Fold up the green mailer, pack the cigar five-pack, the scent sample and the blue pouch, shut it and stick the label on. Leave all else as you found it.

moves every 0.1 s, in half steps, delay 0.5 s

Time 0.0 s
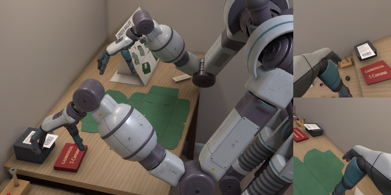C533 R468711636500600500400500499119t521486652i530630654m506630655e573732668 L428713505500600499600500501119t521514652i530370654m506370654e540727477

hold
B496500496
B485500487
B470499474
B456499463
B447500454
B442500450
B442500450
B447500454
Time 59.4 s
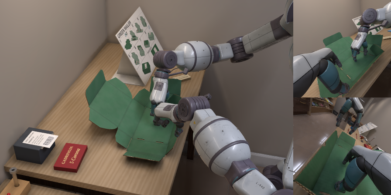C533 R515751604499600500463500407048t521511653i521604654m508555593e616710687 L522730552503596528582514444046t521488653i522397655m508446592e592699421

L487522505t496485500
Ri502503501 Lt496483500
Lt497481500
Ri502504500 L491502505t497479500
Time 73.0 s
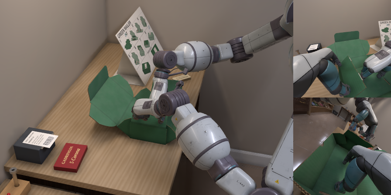C533 R514751604499600500463500407050t521509653i520605654m509554591e616710687 L503727566509588546596505472051t523491653i521394655m508446593e588721447

R503508504 L500496531488558516500
R505480504 L502500532488560516500t500501500
R503440513m500500501 L504500533488560516500
R504404524t500499500m500500502 L508500533487560518500
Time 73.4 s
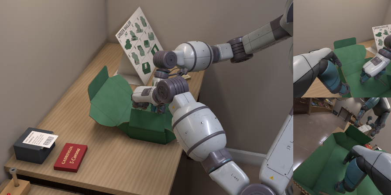C533 R514751604499600500463500407050t521509653i520605654m509554591e616710687 L503713565510590543592508462049t522489654i521394655m508446593e580715445

R507398539500498500500 L511506532487560518500
R508412546 L509510531488560516500
R505448531 L507510530486560515500
R501484512 L506510532486560515500
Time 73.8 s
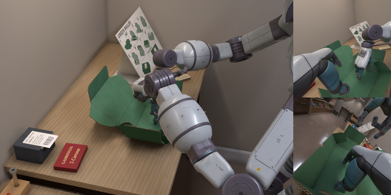C533 R515747605500600500463500407048t521511653i521605655m509554591e616710688 L503712571514595527566512426049t521489653i521394655m508446593e569707445

L507510530488560516500
L509508527488556516500
L505506516491534509500
L502502505496512503500
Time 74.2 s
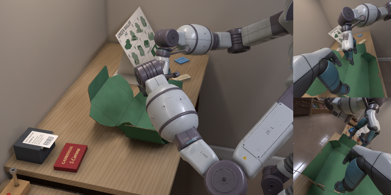C533 R516727613499600500463500407049t521510653i521605655m509554593e615701694 L505713577510599512525509404049t521490653i521394655m508446593e558702453

L500502500
hold
hold
hold
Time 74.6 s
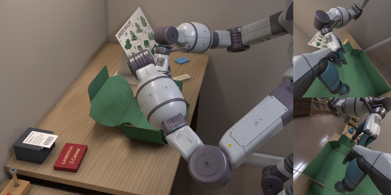C533 R516726613500600500464500407049t521510653i521605655m509554593e615700695 L507715582500600500483500402049t521490653i521394655m508446593e548698464

L503502499
R499502502 L505500498
hold
L502500501
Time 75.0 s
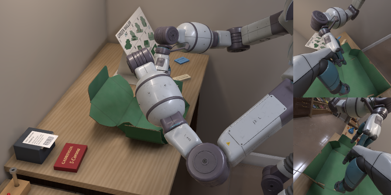C533 R516726613500600500464500407049t521510653i521605655m509554593e615700695 L506715583500600499481499402049t521490653i521394655m508446593e546697465

R502502501
hold
R500502504499506497500 L501514503
R500500522495528496500 L502554510
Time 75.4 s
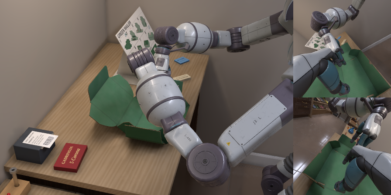C533 R516726614500600500464500407049t521510653i521605655m509554593e615700695 L507714582500600499481499402049t521490653i521394655m508446593e546697465

R500498540492548494500 L504590515
R502498550490554493500 L505600516
R502496550488556492500 L505592513
R501498547490556493500 L504584506
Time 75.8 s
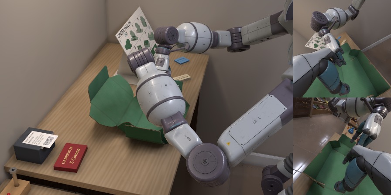C533 R516726614500600500463500407049t521510653i521605655m509554593e615700695 L507715583500600499481499402049t521490653i521394655m508446593e546697465

R499498547491556491500 L502576501
R497500543491554491500 L500566500
R491504540490554493500 L500560500
R490506535490556493500 L500544500
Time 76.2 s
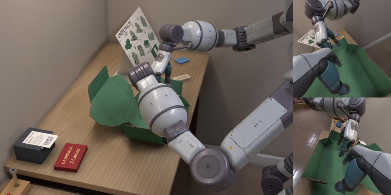C533 R516726622504600493434498425049t521510653i521605655m509554593e623701699 L508733586500600499481499402049t521490653i521394655m508446593e551703466

R486506533490556493500 L500534500
R484508532491556491500 L499532497
R482512531491556491500 L499538497
R481512531493556492500
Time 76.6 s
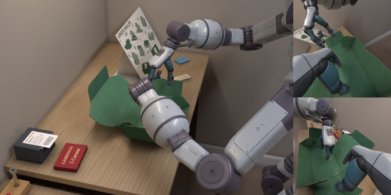C533 R516725632506598483409499459049t521510653i521605655m509554593e633701702 L508748586500600499481499402049t521490653i521394655m508446593e555709467

R481512529493548492500
R486506515497528496500
hold
hold
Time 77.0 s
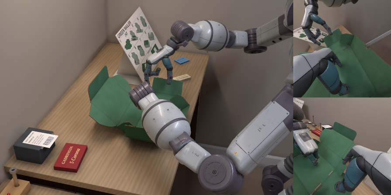C533 R514726639503596473400503500049t521510653i521605655m509554593e638705701 L508751586500600500481500402049t521490653i521395655m508446593e557710468

hold
Lt500498500i501498500
R493502501
R490502502
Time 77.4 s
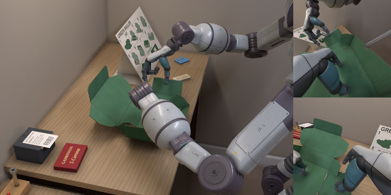C533 R511727643498595468404507528049t521510653i521605655m509554593e639709698 L508751587500600500481500402050t521491653i521395655m508446593e557711468

R490502502 L499538497
Lt499498501
Li500498501
hold
R493506501
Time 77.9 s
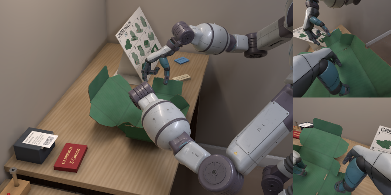C533 R511727643498595469404507528049t521510653i521605655m509554593e638709698 L508752587500600500481500402050t522490653i522395654m508446593e557711468

R485526499504508495500
R476550495511516492500
R475562488512514493500 Li500497500
R484558483509508495500
R499532475503504499500
R513504464500500504500e509508495
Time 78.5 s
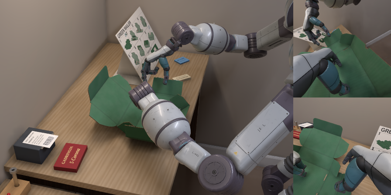C533 R510727643498595469404507528049t521510653i521605655m509554593e638709697 L508751587500600500481500402049t522490653i522395655m508446593e557711468

R518488453504492506500 Li499497500
R518488446507484504500 Lt498498500
R507498441505486503500
R493510441502490501500
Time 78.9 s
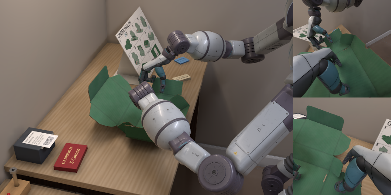C533 R507738641500597476407509537049t521510653i521605655m509554593e633714691 L508751586500600500481500402049t522490654i522395655m508446593e557711468

R480522446i501500500
R470528452
R471526468
R478518487
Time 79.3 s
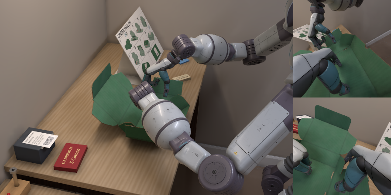C533 R511737631497598478405505532049t521510653i521605655m509554593e634715690 L508751587500600500481500402049t521490654i521395655m508446593e557711468

R498496513i500501500 Lt499498499i500497500
R521472530
R522446528e510474534 Lt499498500
R514432516
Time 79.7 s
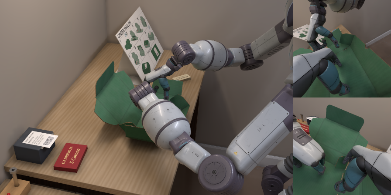C533 R509740619498598479404504528049t521510653i521605655m509554593e629719683 L508751586500600500481500402049t521490653i521395654m508446593e557711468

R524438523500498504500
R545454544499498511500 Li500497501
R555468569494500513500
R553476586490500511500
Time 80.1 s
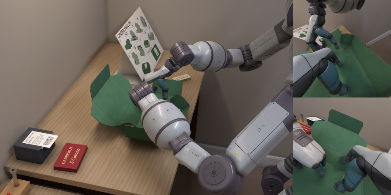C533 R509738620497598479404503528049t521510653i522605655m509554593e629719684 L508752586500600500481500402049t521490652i521394654m508446593e557711468

R542484601486500506500e610444570
R528488601484498505500e600436565
R513494569487500503500
R502502528 Li500496500
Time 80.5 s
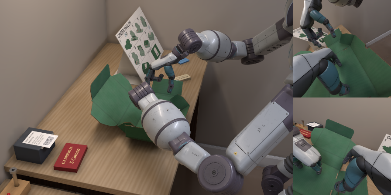C533 R516725626493598479404499527049t521510653i522606655m509554593e635713692 L508752586500600500481500402049t522490653i522394654m508446593e557710468

hold
hold
Lt498497501
Lt498498501i500497499
